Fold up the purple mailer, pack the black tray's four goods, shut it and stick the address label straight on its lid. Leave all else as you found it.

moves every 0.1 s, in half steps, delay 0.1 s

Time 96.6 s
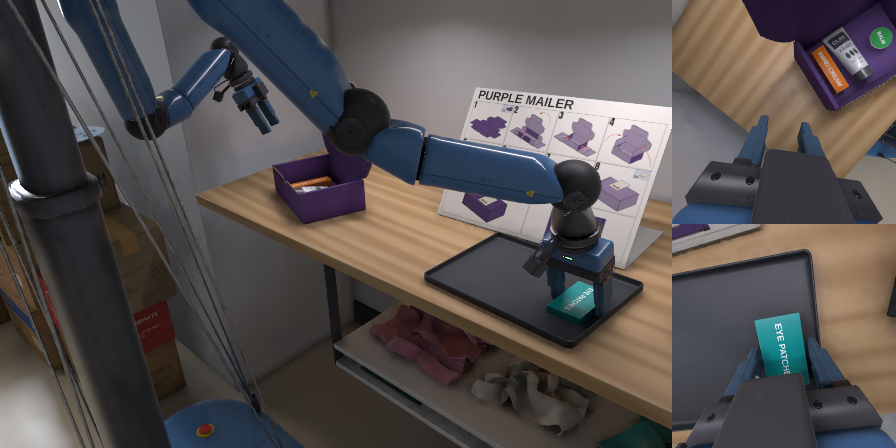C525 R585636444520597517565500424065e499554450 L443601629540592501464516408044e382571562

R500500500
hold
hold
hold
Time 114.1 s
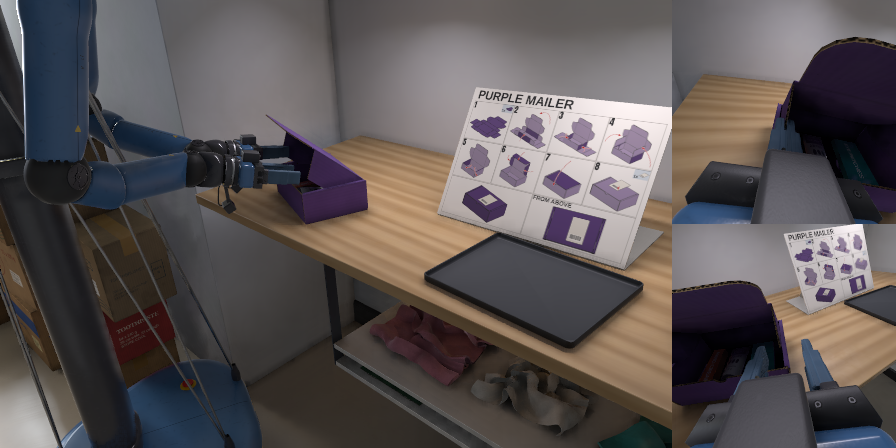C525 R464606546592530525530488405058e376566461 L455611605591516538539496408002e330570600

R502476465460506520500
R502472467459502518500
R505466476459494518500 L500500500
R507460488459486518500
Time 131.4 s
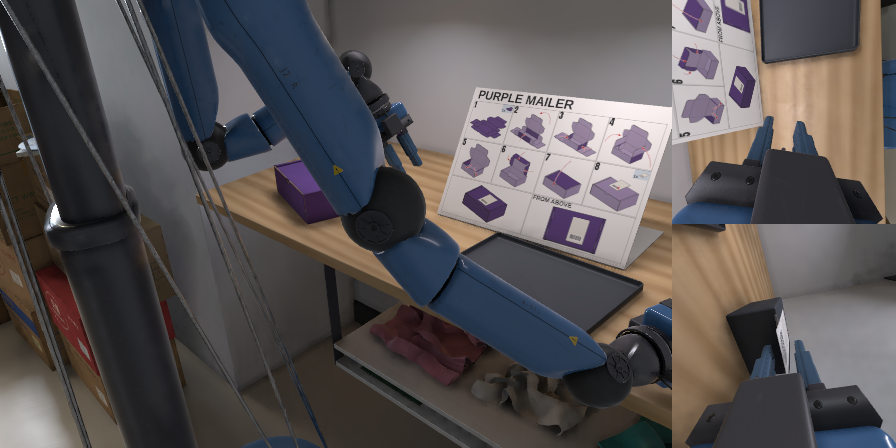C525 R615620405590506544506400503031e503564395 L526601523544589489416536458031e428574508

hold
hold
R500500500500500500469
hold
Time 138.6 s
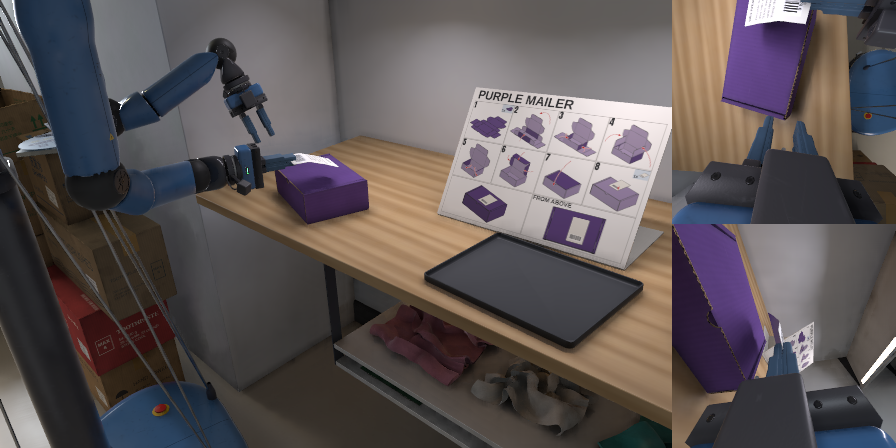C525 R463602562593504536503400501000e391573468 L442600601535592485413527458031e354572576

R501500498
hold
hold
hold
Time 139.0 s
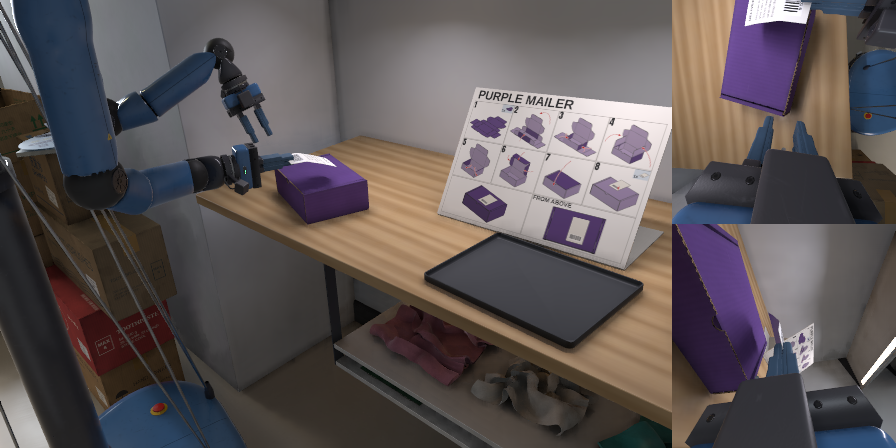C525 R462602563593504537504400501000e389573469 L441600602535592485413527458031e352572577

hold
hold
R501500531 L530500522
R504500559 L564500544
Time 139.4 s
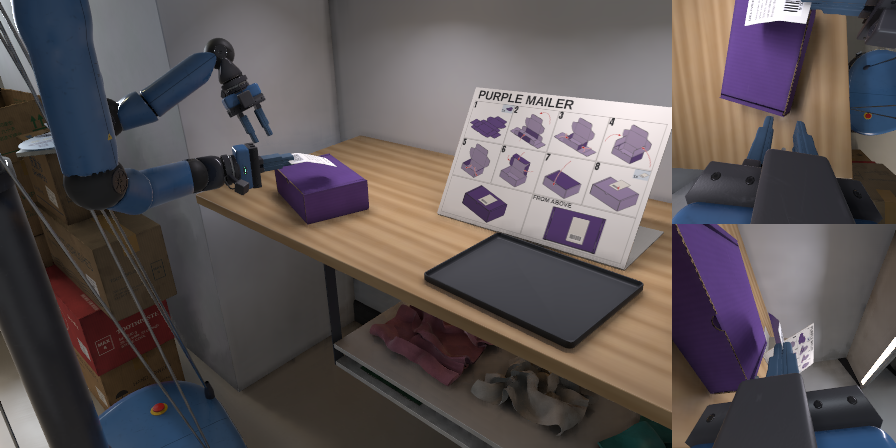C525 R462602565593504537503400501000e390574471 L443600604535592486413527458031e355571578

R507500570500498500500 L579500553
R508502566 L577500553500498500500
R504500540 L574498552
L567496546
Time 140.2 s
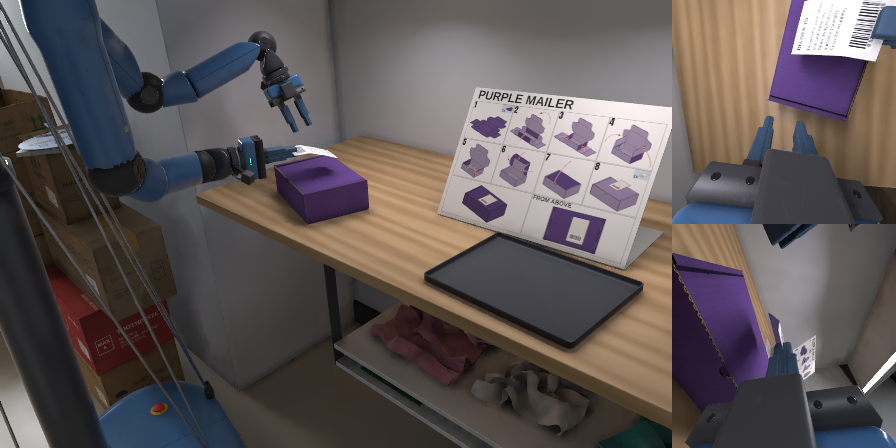C525 R463602578593504537503400501000e393573483 L465600619535592486413526457031e376562590

R514516505497500505500 L533504459499500504500
R525532508497500511500 L565508418496502509500
R520534505498500509500 L568508399495502512500
R506530501498498507500 L557512396497502511500
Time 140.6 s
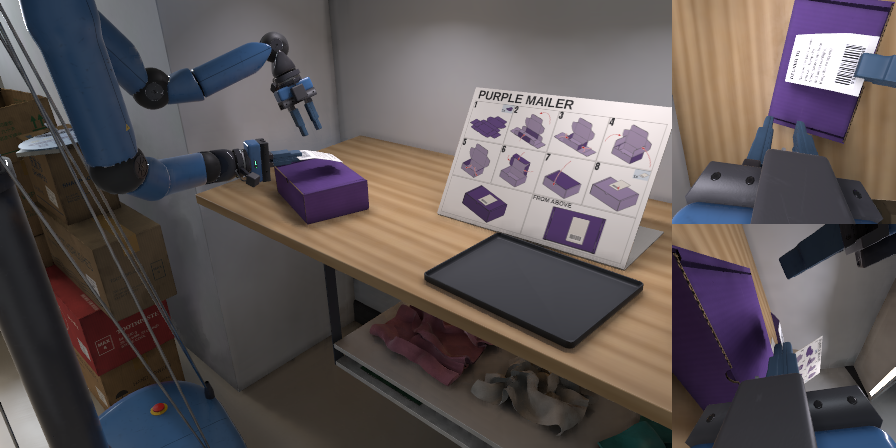C525 R466607580592508537508400503000e393573485 L474601607531594483412522458031e381559588

R498528499497500505500 L544514395496504509500
R496526499499500504500 L534520401494504510500
R496526501499500504500 L517538434495504512500
R498526500497500505500 L503552468493504514500
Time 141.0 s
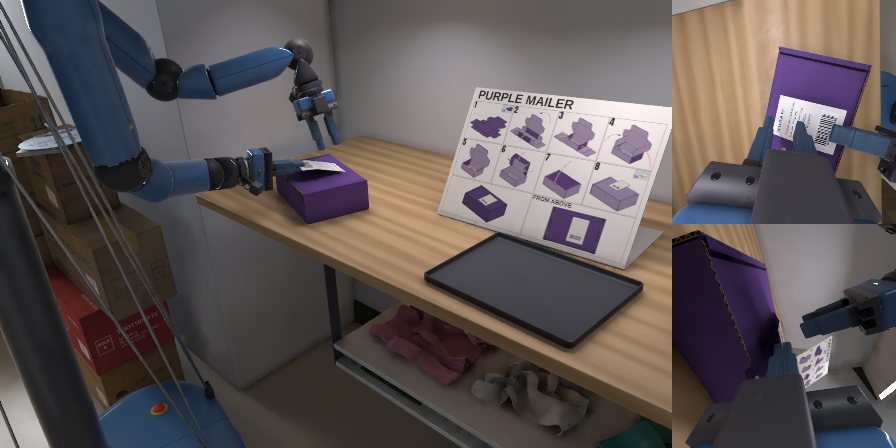C525 R466613579592512537512401504000e394573487 L484606585522595480409512459031e392554581

R500516500 L499550488495504512500
R500506500 L500538498
L498532500
L498526500
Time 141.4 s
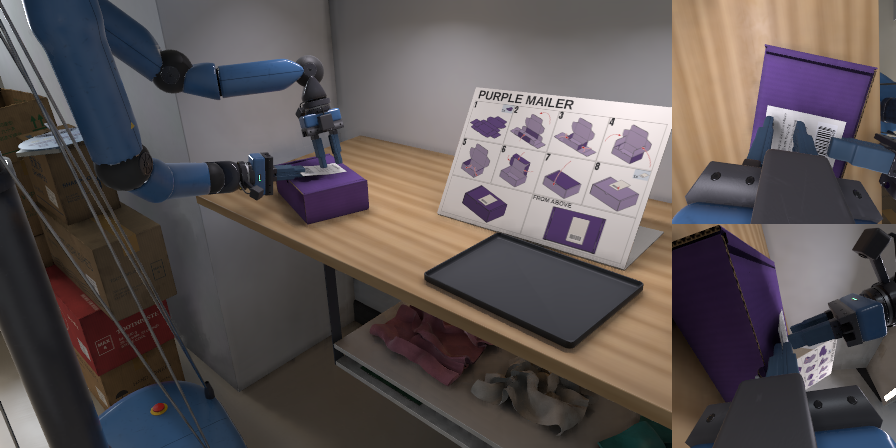C525 R466617579592514537513401505000e394573488 L484617583515596477408505461031e397549581

L500514500
L498512500
hold
hold
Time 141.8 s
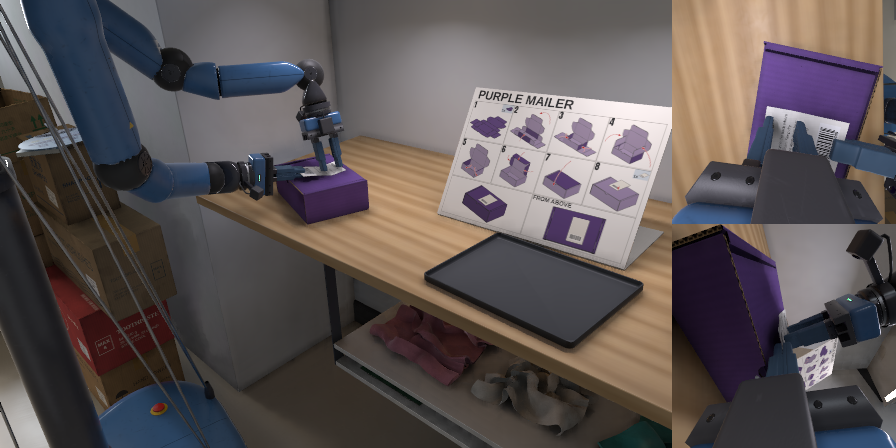C525 R466617579592515537514401506000e394573488 L484618583515596476408505461031e398548581

R500496500501500498514
hold
R498494500
hold
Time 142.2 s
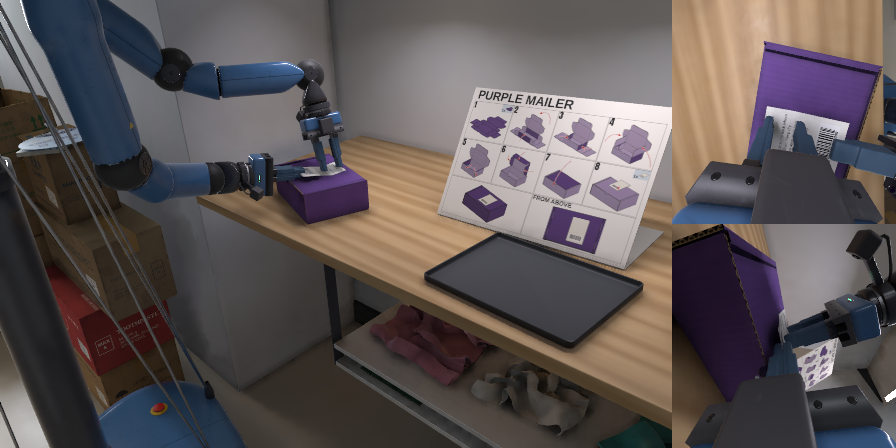C525 R466617579591515538514401506000e394573488 L484618583515596476408505461031e398548581

hold
hold
hold
hold
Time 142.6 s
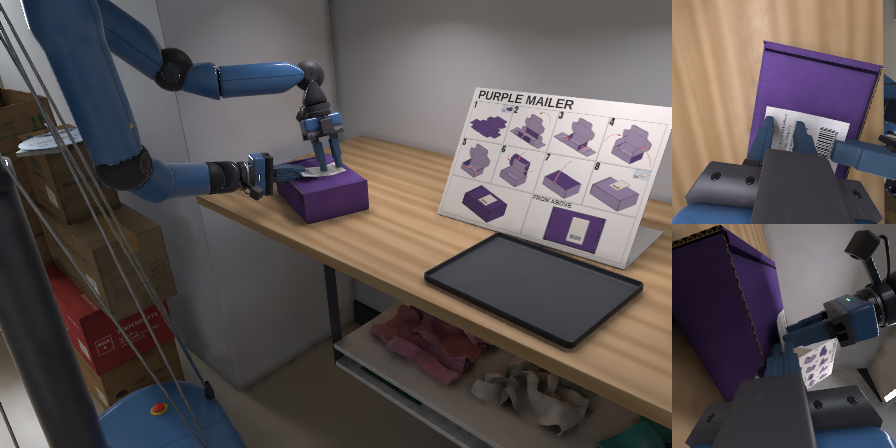C525 R466616579592514537513401505011e394573488 L483618583515596476408505461031e398548581

hold
hold
L500508500500500500500
hold
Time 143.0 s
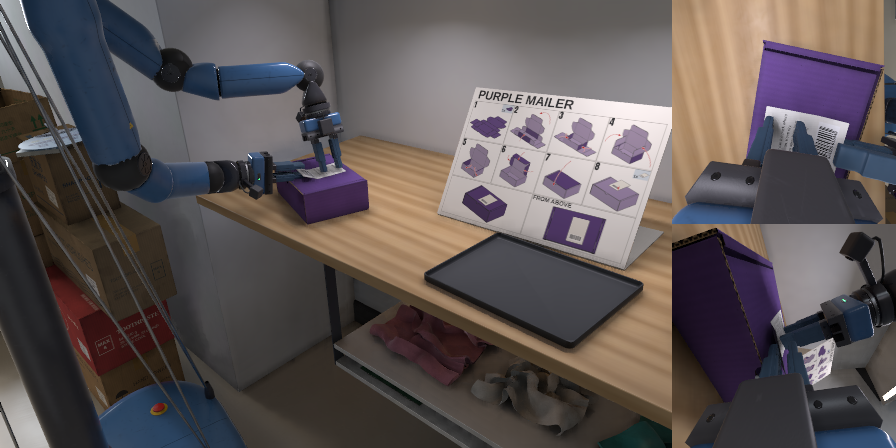C525 R466616579592514537513401505014e394573488 L483619583515596477408505461031e398549581

R491502496
R477498489
R468492479499500502500
R470482468
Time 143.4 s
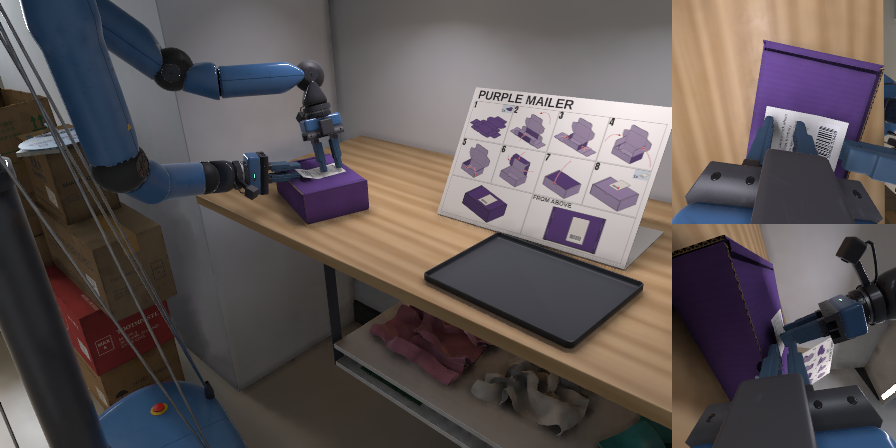C525 R462615577592515538513401505014e393573484 L483619583515596476408505461031e398548581

R475470457499500504500 L498496499
R485464446498500507500 L493474496
R493470456497500505500 L477464489
R497484480499500502500 L452474481
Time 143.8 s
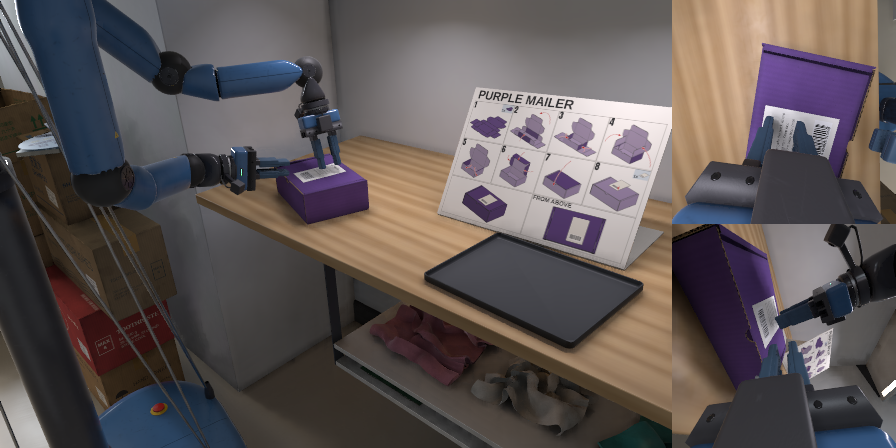C525 R458608567591519537518402507014e390574470 L481614582515596477408505461031e394552580

L443496479
L453514483
L470526489
L486532495
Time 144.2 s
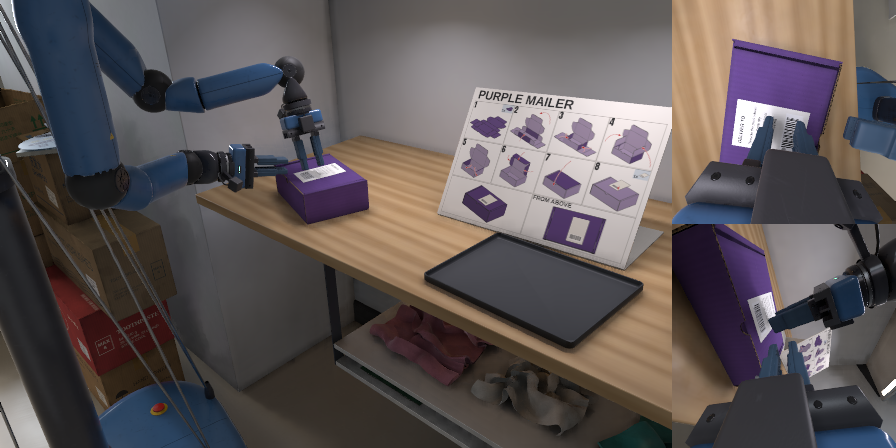C525 R457607567591519537518402507014e390573469 L472615578515596477408505461031e385559578

L498526499
L500512498
hold
R500500500
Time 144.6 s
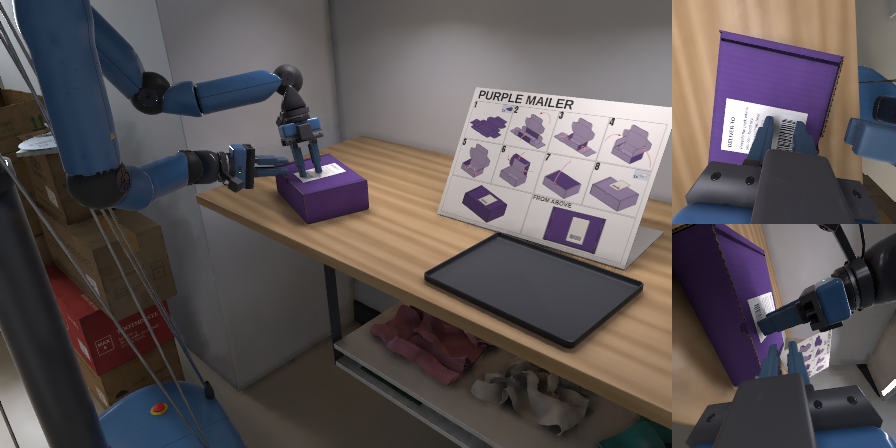C525 R458607567591519537518402507014e390573469 L471619578515596477408505461030e383560577

hold
hold
R504486481499500502540 L500474508500500500540
R505470462499500504540 L498446517500500498500
R506466455499500504540 L489434530502498493500
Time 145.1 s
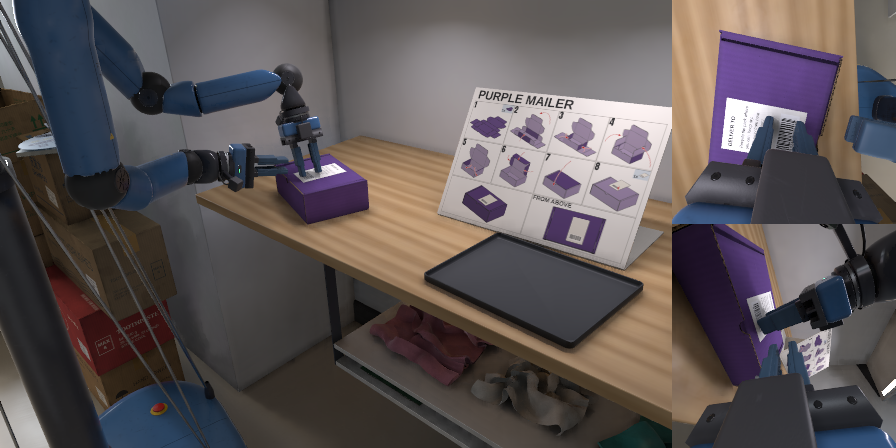C525 R458606565591520537519402508014e389573468 L471617578515596477408505461031e383560577

R506466455497500505540 L474440543505496486500
R504466456497500505540 L460450555507494480500
R504466458499502504529 L452456563510492475500
R504466458499502504500 L448460566510492475500
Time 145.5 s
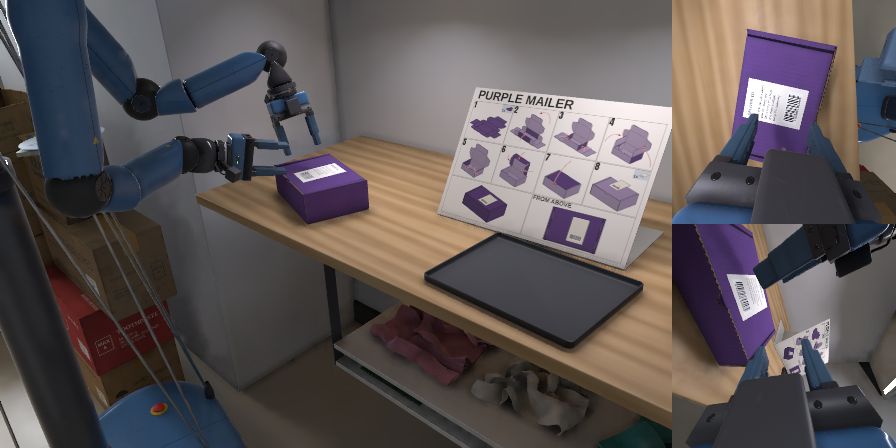C525 R459598554589525537523403509057e385571455 L464602589528594482411518458070e371566579

R505468460499500504500 L449460568510492475500
R503480477499500502500 L451460568512490472500
L453462561510492475500
L470478538507496486500
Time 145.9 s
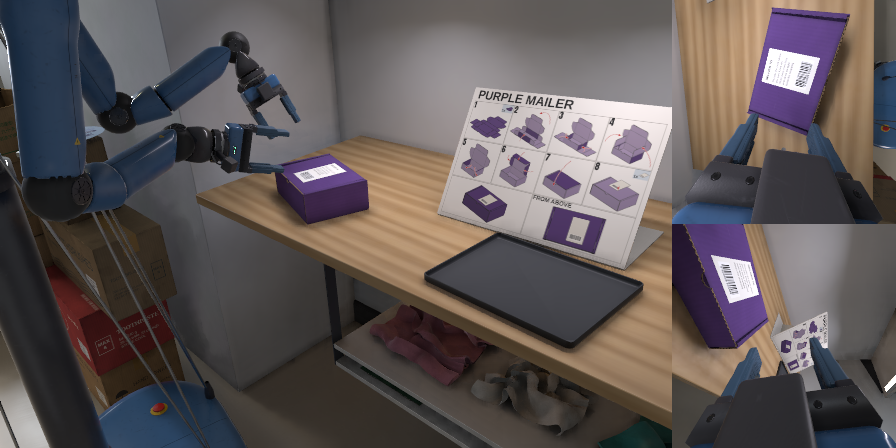C525 R460593547589528537526404510070e382570450 L454594602545589491419537455070e359570578

R502500500 L491494514503498495500
R502500500
hold
hold
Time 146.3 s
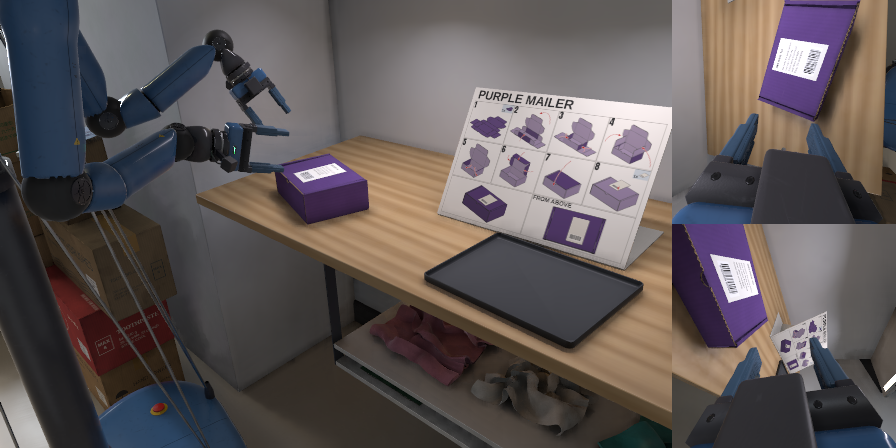C525 R460592547589528536526404510070e382570450 L450591607551586494422544455070e354571578

hold
hold
hold
hold
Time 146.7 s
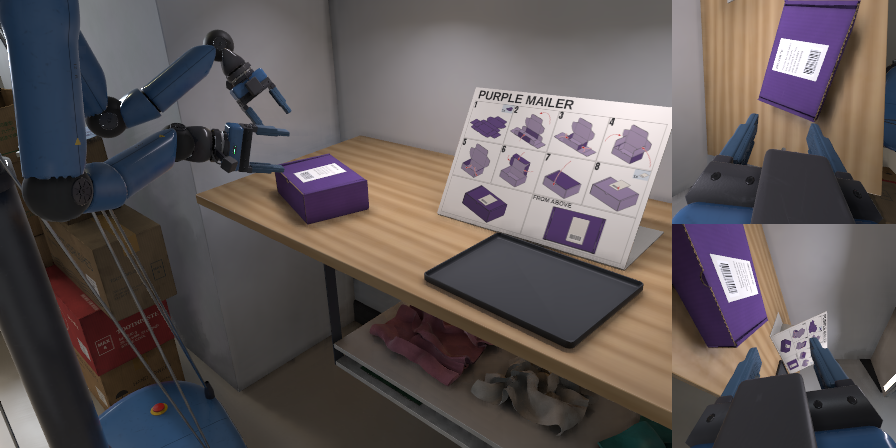C525 R460592547589528536526404510070e383570450 L451591607551586494422544455070e354571578

hold
hold
hold
hold
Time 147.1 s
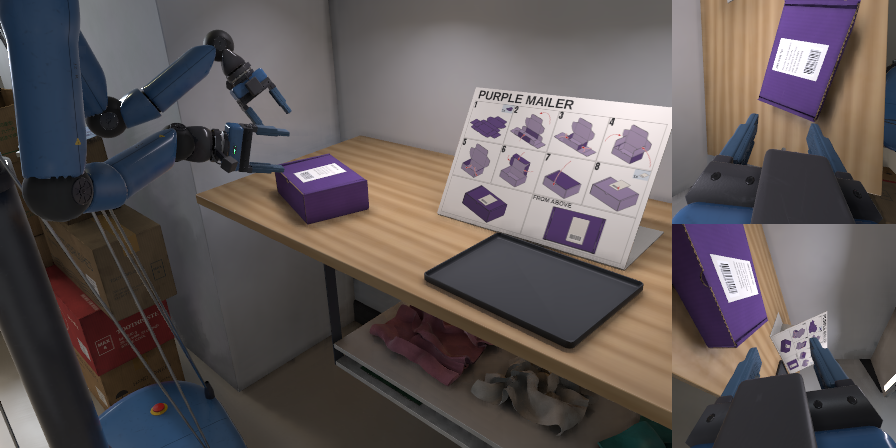C525 R460593547589528536526404510070e383570450 L451592607551586494422544455070e354571578

hold
hold
hold
hold
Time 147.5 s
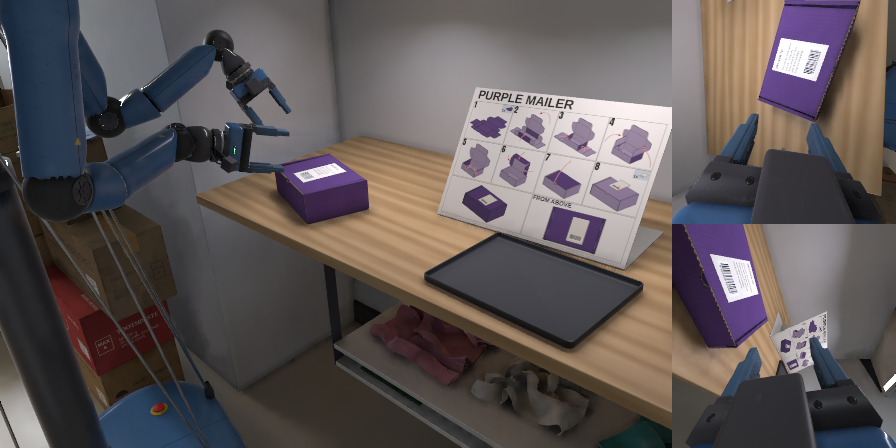C525 R460592547589528536526404510070e383570450 L451591607551586494422544455070e354571578

done
